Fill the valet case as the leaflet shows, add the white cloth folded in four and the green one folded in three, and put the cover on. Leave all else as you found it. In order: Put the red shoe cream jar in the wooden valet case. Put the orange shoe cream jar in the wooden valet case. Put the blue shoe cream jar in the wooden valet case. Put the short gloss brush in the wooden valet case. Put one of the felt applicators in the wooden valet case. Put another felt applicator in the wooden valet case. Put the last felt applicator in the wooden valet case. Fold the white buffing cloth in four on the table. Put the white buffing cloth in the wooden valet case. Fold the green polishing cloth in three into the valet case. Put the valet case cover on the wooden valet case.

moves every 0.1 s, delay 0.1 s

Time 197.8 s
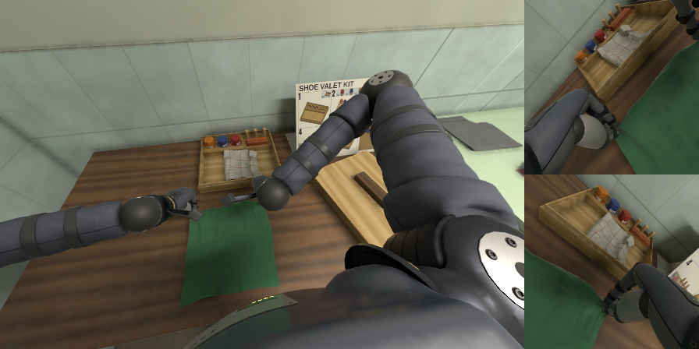C552 R498629326500600500482500598000t515536626i517548625m506548626r490543556l478542551e564544339 L444629315500600500492500400000t513460624i519451625m503451625r490457556l478458551e374556253 E478552

R501475495501500499500 L501475496501500499500
R501462493502500498500 L501462493501500498500
R501454491502500497500e502469496 L501453491501500497500e493474488
R501449491502500497500e502463493 L501449491502500497500e493471487
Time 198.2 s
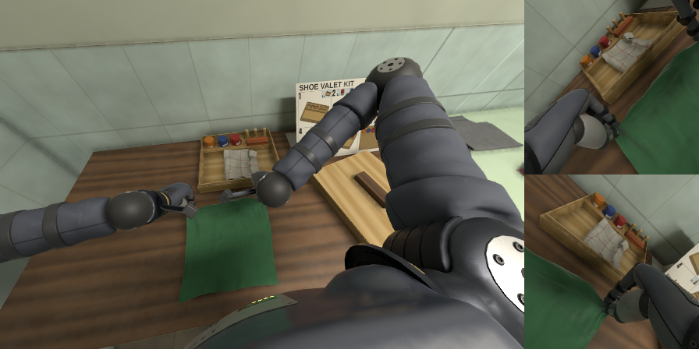C552 R498616324502600501482499598000t515536626i517548625m506548626r490543556l478542551e564533338 L444616313502600501493501400000t513460624i519451625m503451625r490457556l478458551e371548249 E478552

R500451492501500497500e501464491 L501448491502500497500e495472484
R500470495 L501447491501500497500e495474483
R500490498500500499500 L501450491501501498500e497476484
L501470495e498485490
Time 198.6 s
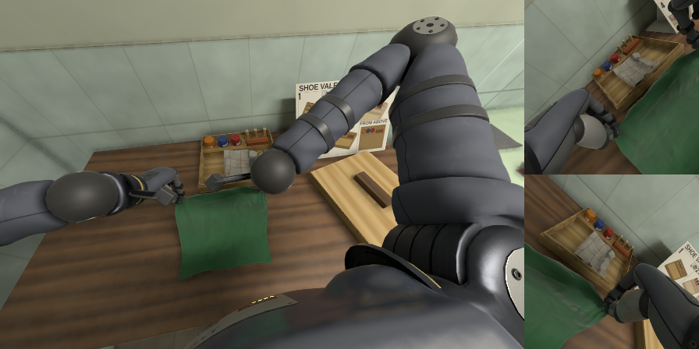C552 R499599321505600503482498598000t515536626i517548625m506548626r490543556l478542551e565523335 L445593310507600504493504400000t513460624i519451625m503451625r490457556l478458551e369537242 E478552

L501490499e499494497
hold
hold
R500500500
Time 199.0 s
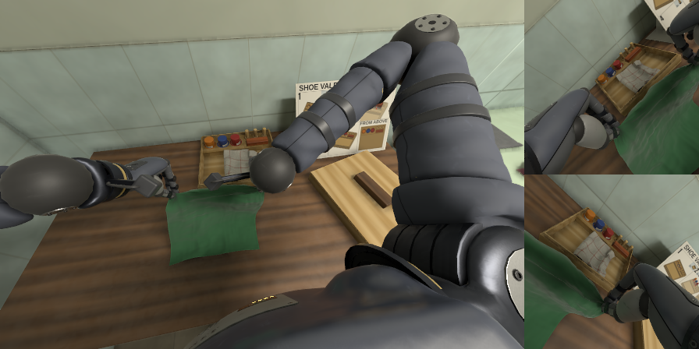C552 R498599321506600503482498598000t515536626i517548625m506547626r490543556l478542551e564523335 L445588309507600504492505400000t513460624i519451625m503451625r490457556l478458551e369535242 E478552

hold
hold
hold
hold
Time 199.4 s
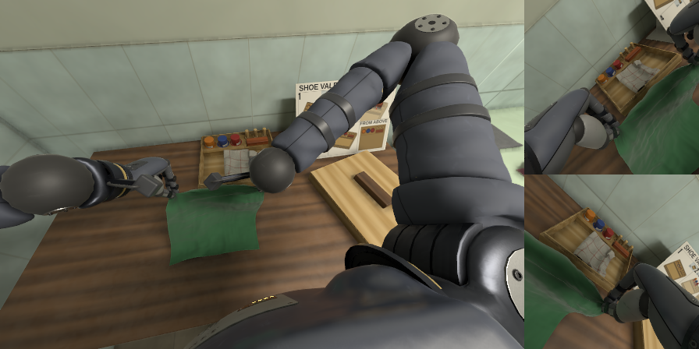C552 R498599321506600503482498598000t515536626i517548625m506547626r490543556l478542551e564523335 L445588309507600504492504400000t513460624i519451625m503451625r490457556l478458551e369535242 E478552

hold
hold
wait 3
R500499501 L500499500
R500491505501500499500 L499492505501499499500
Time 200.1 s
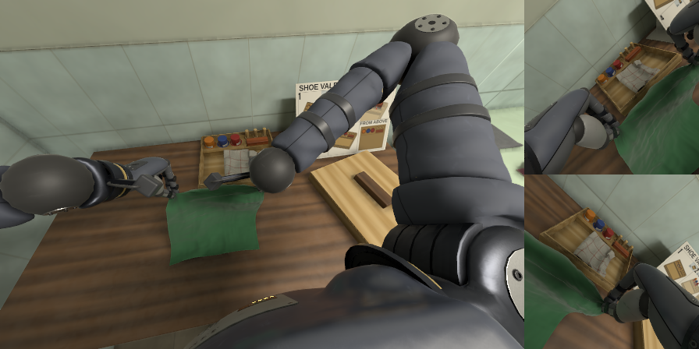C552 R498599321506600503482498598000t515536626i517548625m506547626r490543556l478542551e564523335 L445588309507600504492504400000t513460624i519451625m503451625r490457556l478458551e369535242 E478552

R500481510502500497500 L499484512502499497500
R500471515502500496500 L499477518502500496500
R500463519502499496500 L499471523502500496500
R500458522503499495500e514478487 L499466527503500496500
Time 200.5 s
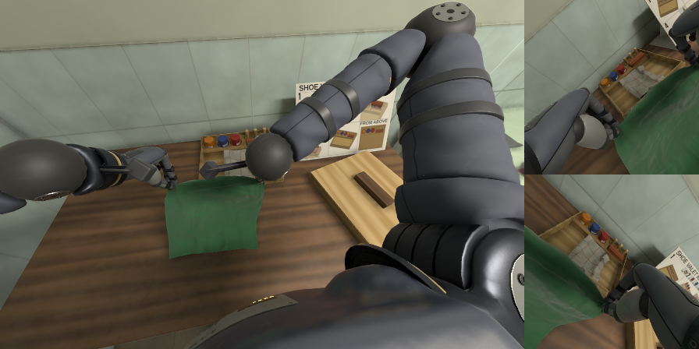C552 R498590326510599505482497598000t515536626i517548625m506547626r490543556l478542551e569517332 L445580315511599506493507400000t513460624i519451625m503451625r490457556l478458551e370532243 E478552

R500456523503500495500e510478486 L499464529504500495500
R499456523503500495500e509481488 L499466530504500495500
R500458524504500495500e506484490 L500469530503500495500
R502463528504500494500e505488492 L502476533503500494500
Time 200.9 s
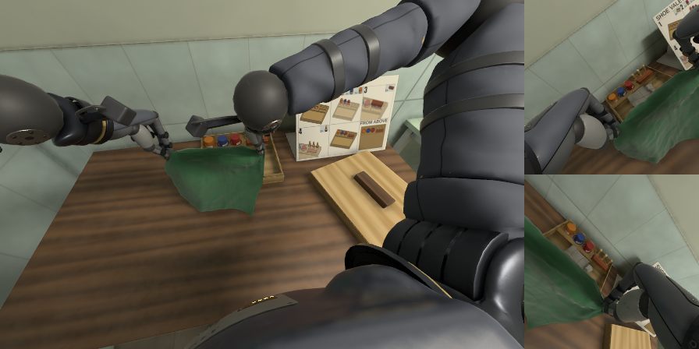C552 R498570337517598510481494598000t515536626i517548625m506547626r490543556l478542551e573508326 L445565328518598511494512401000t513460624i519451625m503451625r490457556l478458551e373528247 E478552

R504470532504500494500e504492494 L504482535504500494500
R506479536505500494500e503497497 L506489536505500494500
R508487538505500494500e502500499 L507494536505500494500
R509494538504501493500e501502501 L508497535504500494500
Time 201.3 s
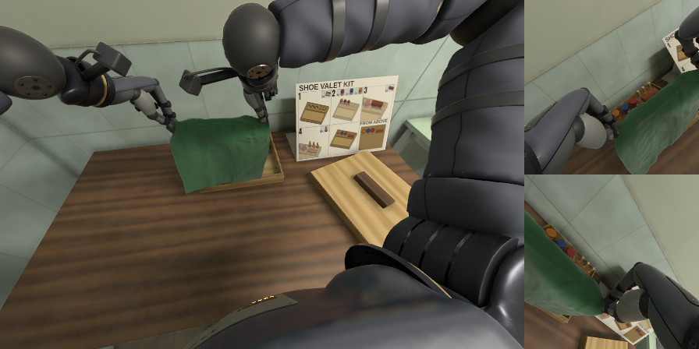C552 R501559351526595516480489597000t515536626i517548625m506547625r490543556l478542551e574506325 L447558343527595516495518402000t513461624i519451625m503451625r490457556l478458551e377529255 E478552

R509498537504501494500e499503502 L508498533504500494500
R507500530504500495500 L506499527503500496500
R505500521504500496500 L504500519502500497500
R503499510 L502499509502500498500
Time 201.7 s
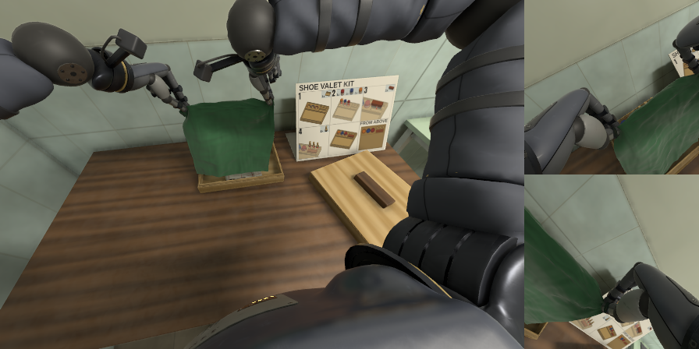C552 R504557365533592520480487597000t515536626i517548625m506547625r490543556l478542551e574507325 L450557356533592520496523403000t513461624i519451625m503451625r490457556l478458551e380531261 E478552

hold
hold
L499500499
hold
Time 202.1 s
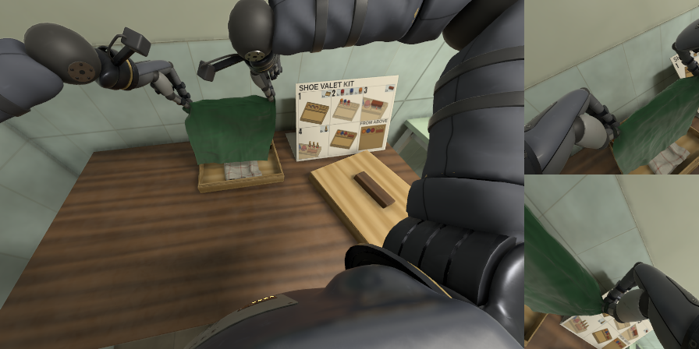C552 R505557368535591522480485597000t515536626i517548625m506547625r490543556l478542551e574507326 L451557358535591522496524403000t513461624i519451625m503451625r490457556l478458551e381532263 E478552

hold
hold
hold
hold
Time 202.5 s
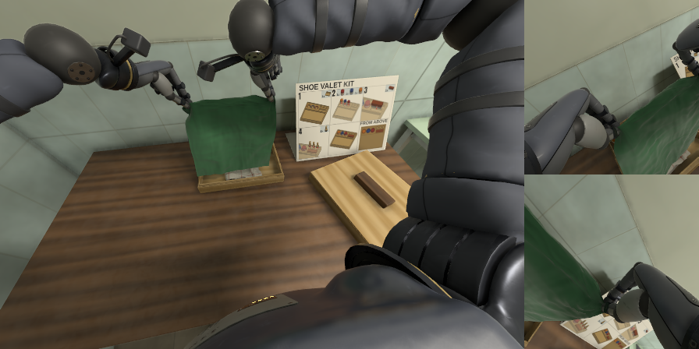C552 R505557368535591522480485597000t515536626i517548625m506547625r490543556l478542551e574507326 L451557358535591522496524403000t513461624i519451625m503451625r490457556l478458551e381532263 E478552

hold
hold
hold
hold
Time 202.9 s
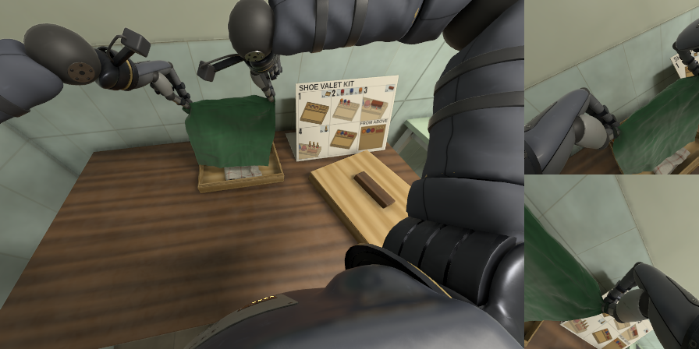C552 R505557368535591522480485597000t515536626i517548625m506547625r490543556l478542551e574507326 L451557358535591522496524403000t513461624i519451625m503451625r490457556l478458551e381532263 E478552

hold
hold
hold
hold
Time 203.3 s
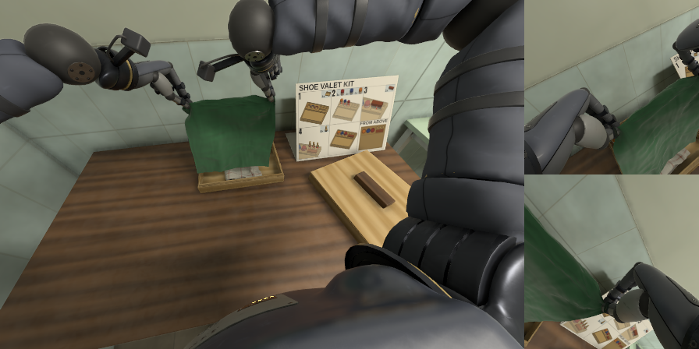C552 R505557368535591522480485597000t515536626i517548625m506547625r490543556l478542551e574507326 L451557358535591522496524403000t513461624i519451625m503451625r490457556l478458551e381532263 E478552

hold
hold
hold
hold
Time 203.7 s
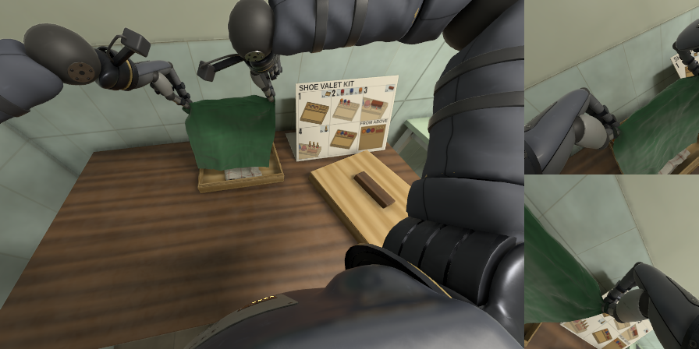C552 R505557368535591522480485597000t515536626i517548625m506547625r490543556l478542551e574507326 L451557358535591522496524403000t513461624i519451625m503451625r490457556l478458551e381532263 E478552

hold
hold
hold
hold
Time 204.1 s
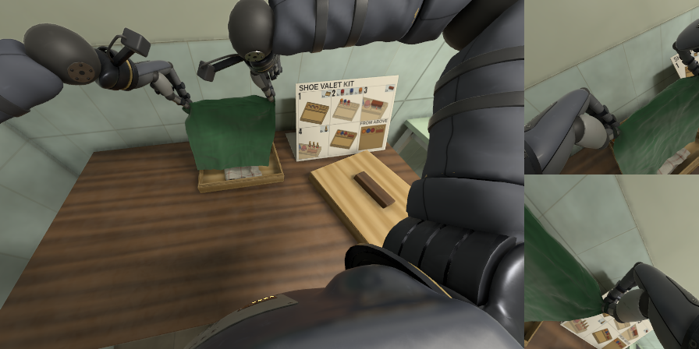C552 R505557368535591522480485597000t515536626i517548625m506547625r490543556l478542551e574507326 L451557358535591522496524403000t513461624i519451625m503451625r490457556l478458551e381532263 E478552

hold
hold
hold
hold
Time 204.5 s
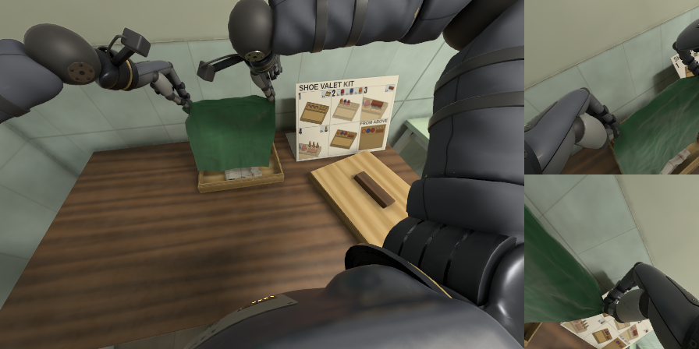C552 R505557368535591522480485597000t515536626i517548625m506547625r490543556l478542551e574507326 L451557358535591522496524403000t513461624i519451625m503451625r490457556l478458551e381532263 E478552

hold
hold
hold
hold
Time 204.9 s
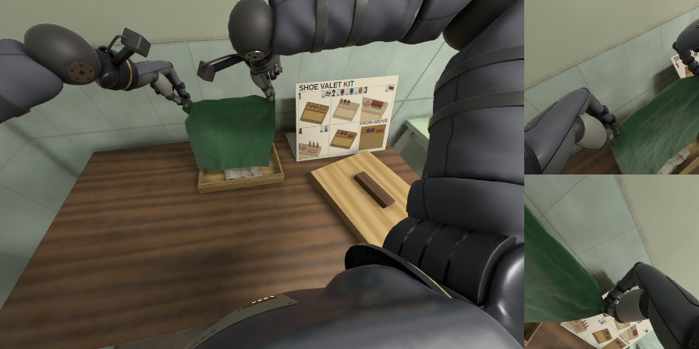C552 R505557368535591522480485597000t515536626i517548625m506547625r490543556l478542551e574507326 L451557358535591522496524403000t513461624i519451625m503451625r490457556l478458551e381532263 E478552

hold
hold
hold
hold
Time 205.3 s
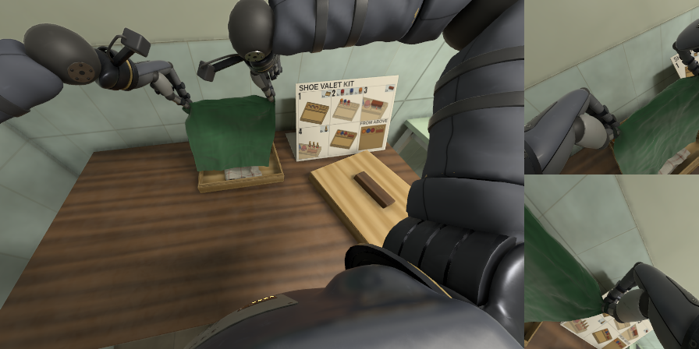C552 R505557368535591522480485597000t515536626i517548625m506547625r490543556l478542551e574507326 L451557358535591522496524403000t513461624i519451625m503451625r490457556l478458551e381532263 E478552

hold
hold
hold
hold
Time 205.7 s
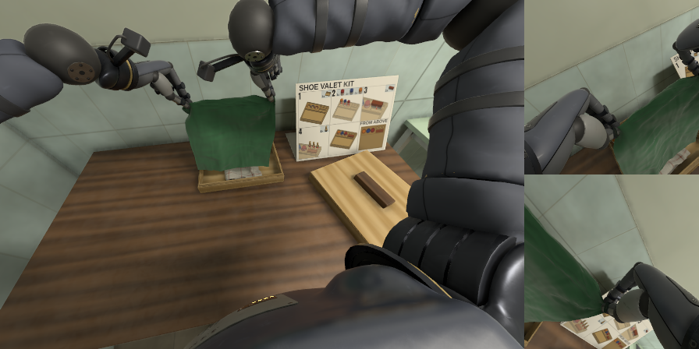C552 R505557368535591522480485597000t515536626i517548625m506547625r490543556l478542551e574507326 L451557358535591522496524403000t513461624i519451625m503451625r490457556l478458551e381532263 E478552

hold
hold
R509507502 L509506502e504498505
R517514506 L517514506e508499510
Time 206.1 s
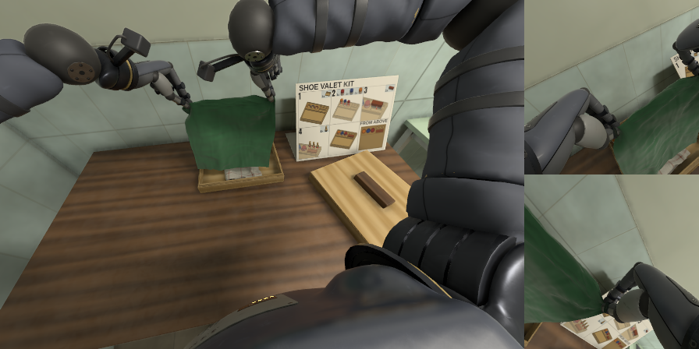C552 R506558368535591522480485597000t515536626i517548625m506547625r490543556l478542551e575508326 L452558359535591522496524403000t513461624i519451625m503451625r490457556l478458551e382531264 E478552

R515521515 L514521514e510506514
R507526523 L506525522
R498527527 L498526527
R494526527 L493526528
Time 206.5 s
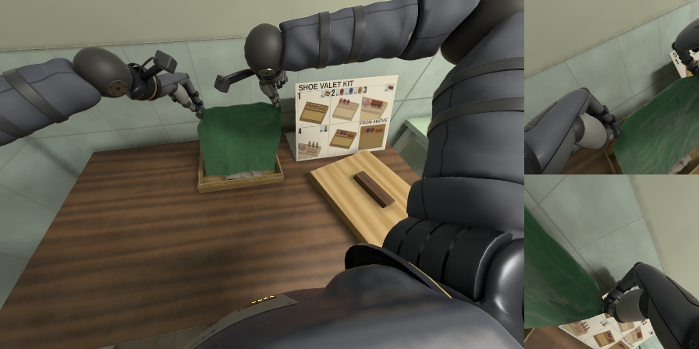C552 R510568377535591521480485597000t515536626i517548625m506547625r490543556l478542551e576514328 L455568367535591521496524403000t513461624i519451625m503451625r490457556l478458551e386535270 E478552

R494526526 L493527526
R496528524e489512509 L495528524
R497530522e489512508 L496529523
R496531520e489513508 L495531520
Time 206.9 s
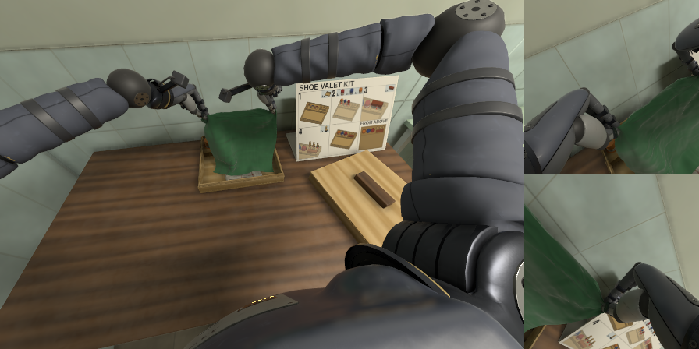C552 R508581387535591521480485597000t515536626i517548625m506547625r490543556l478542551e572520332 L453581378535591521496524403000t513461624i519451625m503451625r490457556l478458551e391543276 E478552

R496531511 L496531511
R498529500 L498529500
R502525485 L501524485
R504521473 L504521473e485507486
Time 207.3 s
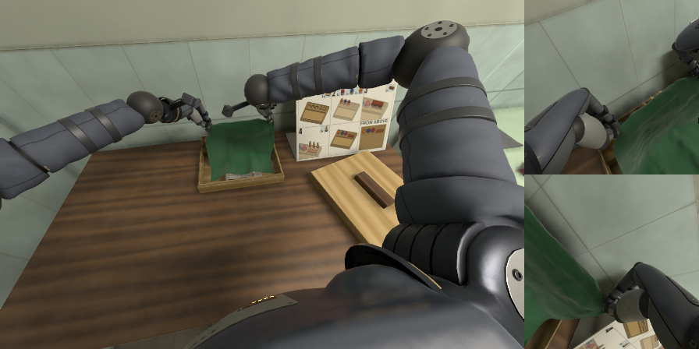C552 R507594388535591521480485597000t515536626i517548625m506547625r490543556l478542551e570526334 L453594378535591521496524403000t513461624i519451625m503451625r490457556l478458551e392550276 E478552

R505520468 L505519468
R505520468e503505501 L505519467
R505520469e502503501 L504520468
R505521468e500506502 L504521469
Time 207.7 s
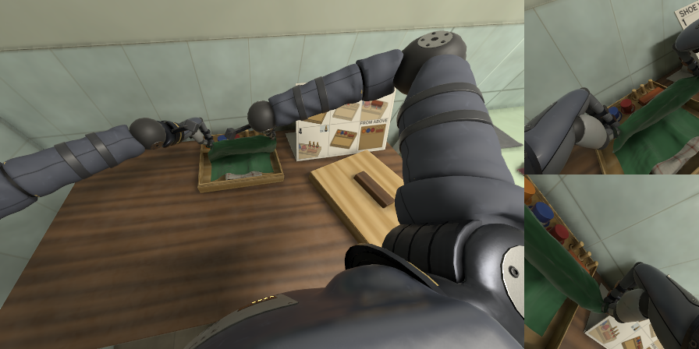C552 R509602374535591522480484597000t515536626i517548625m506547625r490543556l478542551e572528335 L455602365535591522496525403000t513461624i519451625m503451625r490457556l478458551e385555270 E478552

R505521469e499510503 L505522469
R504521474e497510503 L504521474
R501524494e494512504 L500523494
R496524517 L496523517
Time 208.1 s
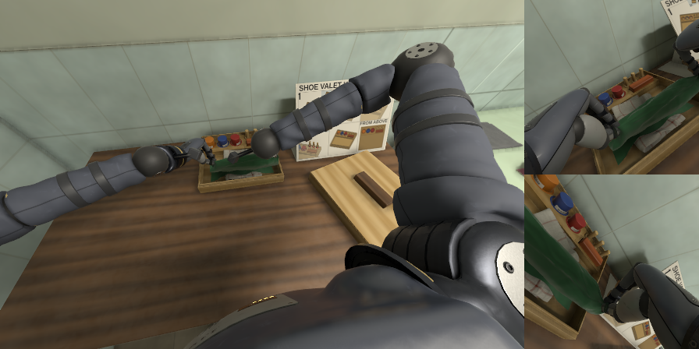C552 R510612365535591522480484597000t515536626i517548625m506547625r490543556l478542551e570533337 L456612356535591522496525403000t513461624i519451625m503451625r490457556l478458551e382563265 E478552

R494524530e495523505 L494524529
R494524531e496525504 L493524531
R494523529e493518503 L493522529
R494520527e490513503 L494520527
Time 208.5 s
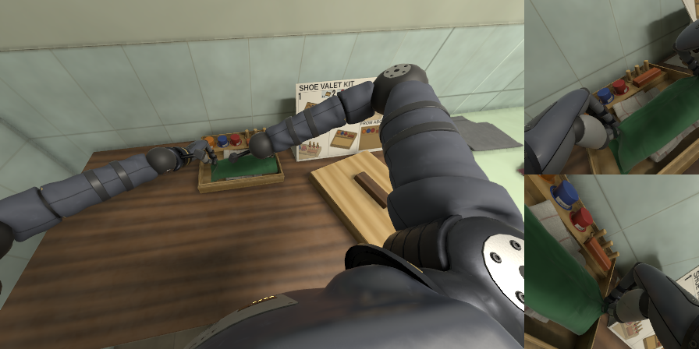C552 R508622377535591521480485597000t515536626i517548625m506547625r490543556l478542551e566541338 L453622368535591521496524403000t513461624i519451625m503451625r490457556l478458551e388565271 E478552

R495517522e489512503 L495518522
R496516516e492509502 L496517516
R499517508 L498517507
R500516502 L499515501
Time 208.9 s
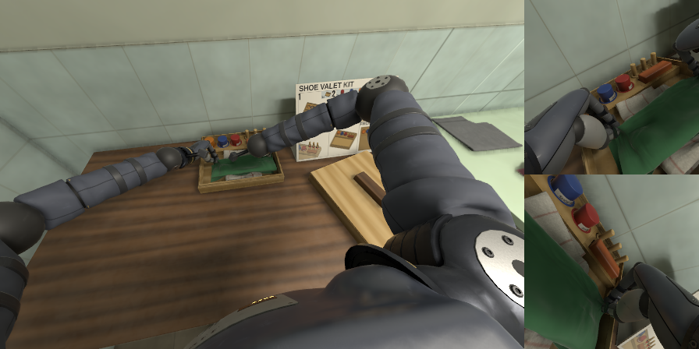C552 R506630384535591521480485597000t515536626i517548625m506547625r490543556l478542551e563547339 L452631375535591521496524403000t513461624i519451625m503451625r490457556l478458551e394567276 E478552

R500509500 L499509500
R500503500
hold
hold
hold
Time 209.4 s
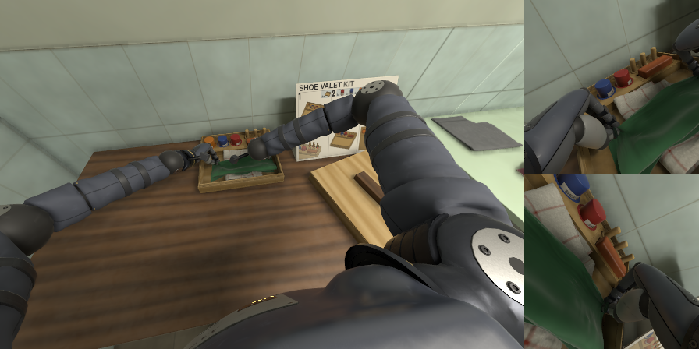C552 R506633384535591522480485597000t515536626i517548625m506547625r490543556l478542551e562549339 L452633375535591522496524403000t513461624i519451625m503451625r490457556l478458551e395569276 E478552

Ri502487495m498488493
Rt502523491i503492497m499495495r500499502l500499501 Lt504483493i502509496m503506496r500501502l500501501
Rt500506497i504504500m500508499r500499504l500499503 Lt503499499i504497500m503495499r500502506l501501503
Rt499494498i504516501m500517500r500497507l501498507 Lt501510500i504484501m502485500l501502507
Rt498491499i503519501m500519501r500498507l501499504 Lt500513501i502482501m501484500r500501507l500501504
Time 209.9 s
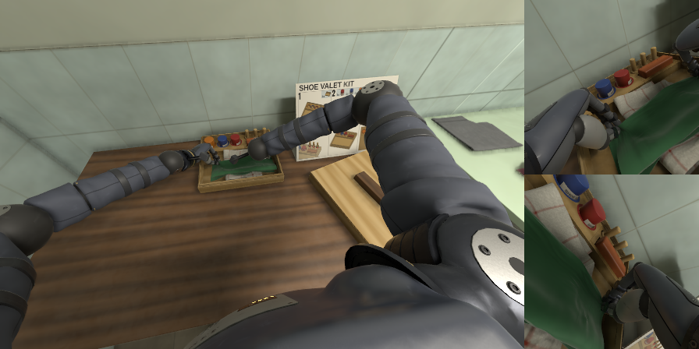C552 R506633384535591522480485597002t516537624i522553626m506555624r490541560l478540555e562549339 L452633375535591522496524403002t515462623i523446626m506445624r490459561l479460555e395569276 E478552

Rt499490500i503518500m500512501r500499505 Li501487500r500501505
Rt500495500i501506499m500504500l500500502 Lt500504500i500496499m500496500r500501503l500500502
Rt500499500r500500502l500499502 Li500501499
R500498499l500500502 L501498499m500501500
